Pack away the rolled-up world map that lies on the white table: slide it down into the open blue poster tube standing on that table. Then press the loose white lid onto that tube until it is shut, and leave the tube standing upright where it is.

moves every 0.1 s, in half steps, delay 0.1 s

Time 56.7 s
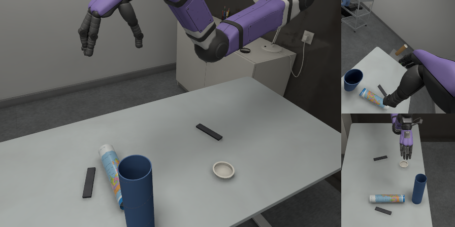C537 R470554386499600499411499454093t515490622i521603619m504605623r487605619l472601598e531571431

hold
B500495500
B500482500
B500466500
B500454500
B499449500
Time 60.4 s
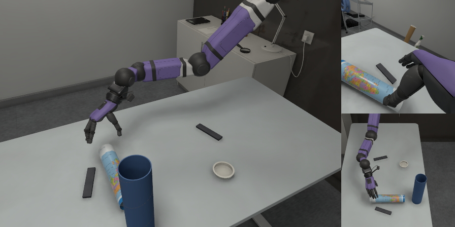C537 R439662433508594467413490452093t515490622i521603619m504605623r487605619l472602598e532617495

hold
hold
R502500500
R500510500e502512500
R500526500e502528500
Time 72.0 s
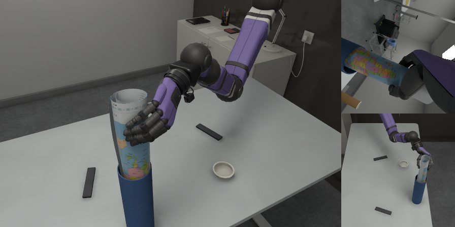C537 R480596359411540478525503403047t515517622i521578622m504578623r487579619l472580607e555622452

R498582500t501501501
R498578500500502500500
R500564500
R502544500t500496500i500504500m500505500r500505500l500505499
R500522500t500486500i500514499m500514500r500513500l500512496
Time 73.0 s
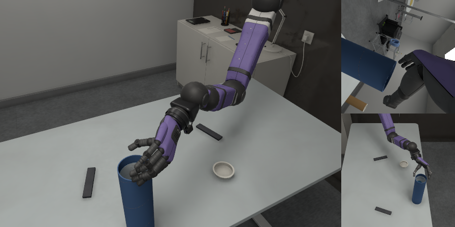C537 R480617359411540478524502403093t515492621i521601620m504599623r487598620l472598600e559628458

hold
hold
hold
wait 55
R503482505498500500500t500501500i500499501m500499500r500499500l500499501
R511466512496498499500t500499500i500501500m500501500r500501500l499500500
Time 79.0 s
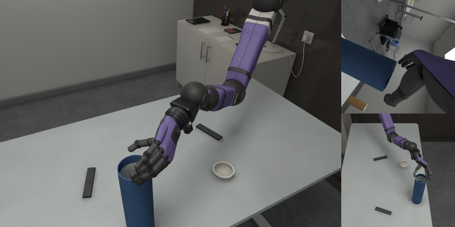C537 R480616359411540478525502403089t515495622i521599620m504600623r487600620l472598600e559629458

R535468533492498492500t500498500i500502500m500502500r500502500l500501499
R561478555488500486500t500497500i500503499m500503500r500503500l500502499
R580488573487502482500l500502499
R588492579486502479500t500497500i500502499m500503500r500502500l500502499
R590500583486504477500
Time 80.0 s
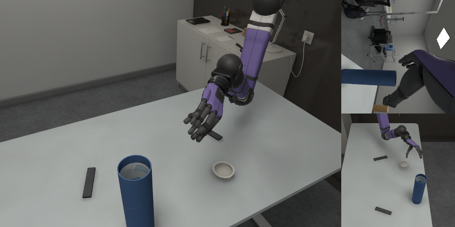C537 R521618394431567472514474404093t515490622i521603619m504605623r487606620l472602598e580647487

R571574561503510462500
R559574557505510464500
R540550537503508472500
R524530521502506485500
R513520511503504489500
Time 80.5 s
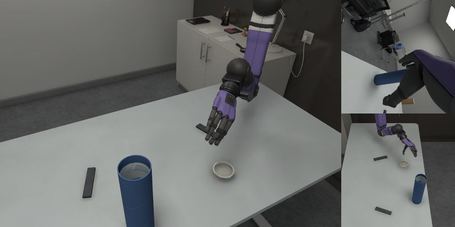C537 R535633406449583477500474404093t515490622i521603619m504605623r487606620l472602598e588649500

R513518511504504491500
R513516511502504493500
R513518511502504493500
R513518511502504493500
R513516509502504493500
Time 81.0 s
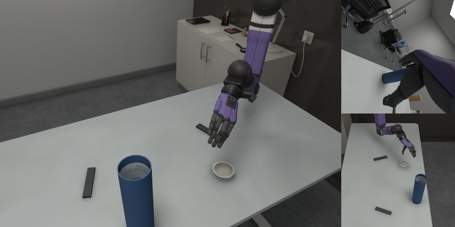C537 R539639409455587480495476403093t515490622i521603619m504605623r487606620l472602598e590650504

R513516511502504491500
R521526518503506487500
R539554534506512476500
R555580546510516467500
R555594548514520464500e530496556
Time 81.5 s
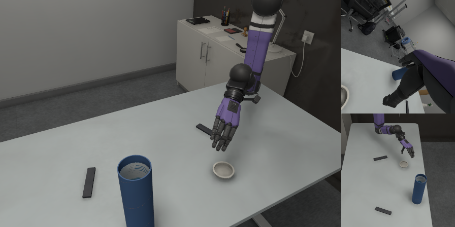C537 R548651416471595487483482403093t515490622i521603619m504605623r487606620l472602598e595650514

R542588537513520468500e525496543
R524564523509516477500e515496527
R515542509505510486500e503498514
R508534506503508489500e496498509
R508534508504510491500e496498509
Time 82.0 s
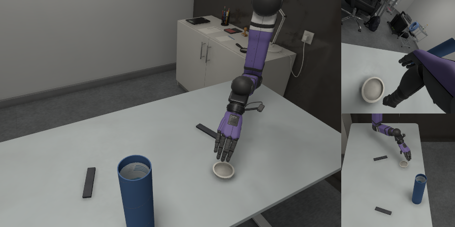C537 R555668422490599497468494406093t515490622i521603619m504605623r487606620l472602598e598649522

R506534507504510491500e498498507
R503538503503512489500e503500503
R499536502503514487500e506500501
R500524502502510491500
hold
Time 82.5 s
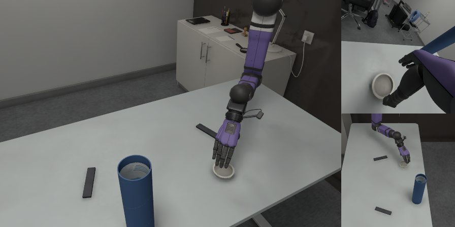C537 R556677424500600500458500409093t515490622i521603619m504605623r487606620l472602598e598648523

hold
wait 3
Rr500499500
Ri501500500m501500500r500485503l500495503
Ri502500500r501457498l502473507
Ri502500500m502500500r503436474l506446497
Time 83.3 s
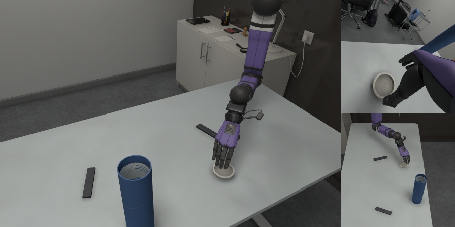C537 R556677424500600500458500409093t515490622i522603619m505605623r487595622l472598600e598648523

Rr504446458l509442475
Rr503473467l507463469
Rr501495484l505485475
Rr500499496l502497492
R500502500r500499497l501499498
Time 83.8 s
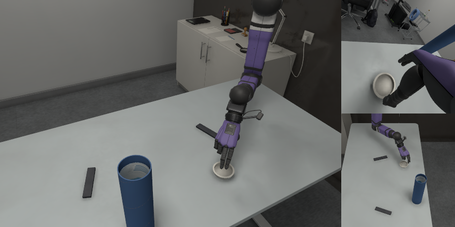C537 R556677424500600500458500409093t515490622i523603619m506605623r491533583l481533573e598648523

R499520502500502500500r500498495l501499497
R495540505500504500500r500499497l501499498
R496556507500504500500r500499497l501499498
R496562507500504500500
R497556505500504500500
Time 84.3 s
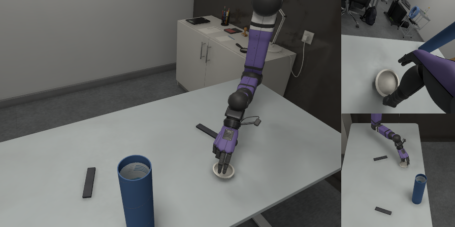C537 R556687425500600500455500411093t515490622i523603619m506605623r491532579l482532571e599648526

R499548504t500501500
R499540502m500499500
R500534502
R500520500
R500508500
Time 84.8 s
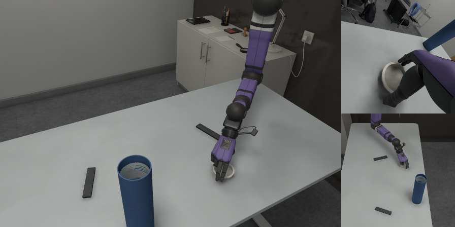C537 R555697425500600500454500411093t515491622i523603619m506604623r491531579l482532570e600648527

hold
Rt500503500i500498501m500497500
Rt500505500i500496502m500496500
Rm500496500
Rt500504500i500496501m500496500
Rt500505500i500496501m500496500
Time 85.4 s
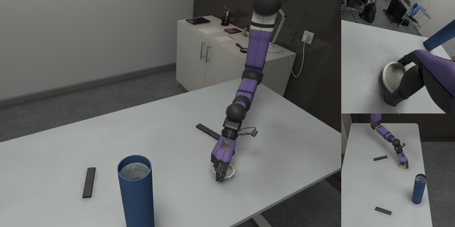C537 R555698425500600500454500411089t515496622i523600620m506600623r491531579l482532570e600648527

Rm500496500
Rt499505500i500499500m500496500
Rt499499500i500504499m500496500
Rm500496500
Rt500505501i500487503m500499500
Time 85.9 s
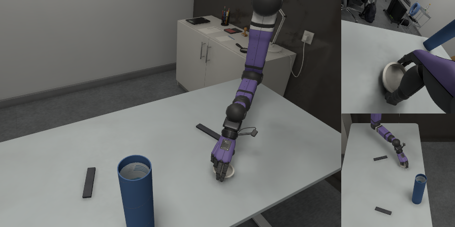C537 R555698425500600500454500411084t515499622i523600620m506595623r491531579l482532570e600648527

Rt501512500i500482503m500498500r500499496l501500497
Rl502499496
Ri499490501m500497500r500499496
Rt501510501i499491501r500499496l502499496
Rr500499496l501499496
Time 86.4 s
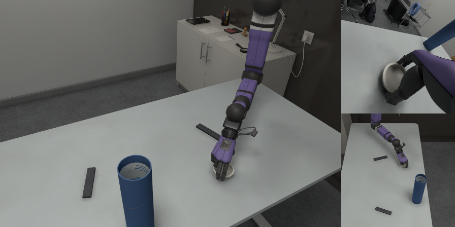C537 R555698425500600500454500411078t515500622i524593622m506593623r491530575l483531566e600648527

Rr500499496l501499496
Rr500499496l501500496
R500498500m500499500r500499496
R500482500r500499496l500500498
R500462498r500499496l500500498
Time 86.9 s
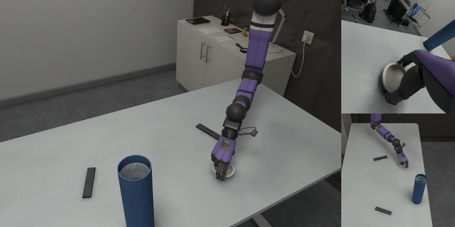C537 R555697425500600500454500411079t515499622i524593622m506593623r492529570l484530560e600648527

R492436492
R481414482498502500500r500500496l500501499
R468400469
R457396459500504500500
R447394453502504500500
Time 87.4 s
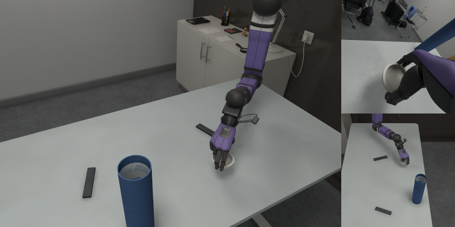C537 R549674420500600499453499412079t515499622i524593622m506593623r492528566l483531557e596649516

R445396452502504500500t502511500r500501497l501500500
R442398450502504500500
R444398450500504500500
R444398450500504500500
R445398452500504500500
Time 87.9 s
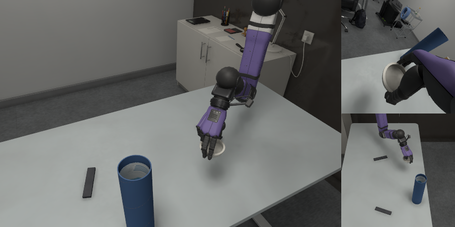C537 R536649408500600500450500414078t516500622i524593622m506593623r492529564l483531556e583648493

R444398450500504500500
R445398452500506500500
R444398450500506500500
R442402448500506502500t500510500i498491501m501498500
R437410444500506502500
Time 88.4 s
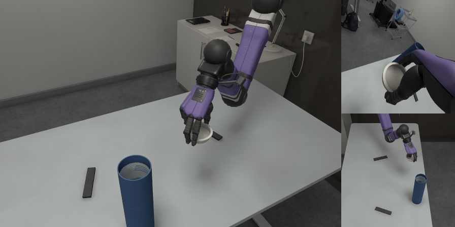C537 R520621395500600500446500416078t516500622i524593622m506593623r492529564l483531556e564636467

R431418437500506500500
R421434431500506500500
R414450426498506500500
R411468423498506500500
R410482419499506502500
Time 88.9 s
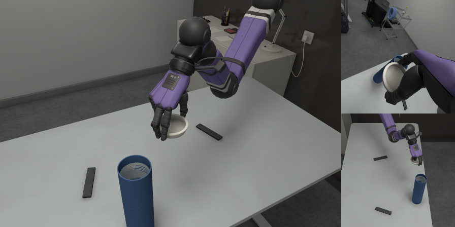C537 R497602375500600500441501419078t516501622i523594622m507593623r492529564l483531556e546610447

R413494425499506502500
R424500432498504500500t499509500
R442500448498504500500
R460500464
R479504482
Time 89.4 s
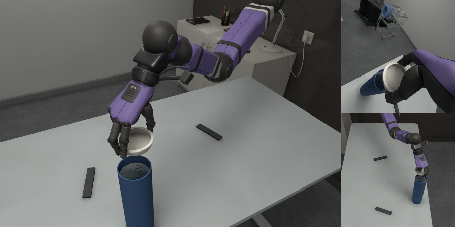C537 R480601361501600501438501422078t515501622i523594622m507593623r492529564l483531556e539593441

hold
hold
hold
hold
hold
